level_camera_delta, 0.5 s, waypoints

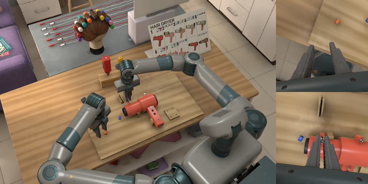R -54 1387 977, 0 100 0, 90 0 44, 8. L -178 1322 729, 0 100 0, 54 0 84, 38. Base. Camera 1502, 0 80 59, 100 0 0

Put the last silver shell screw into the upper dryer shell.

R501509499500500500492 L500500500
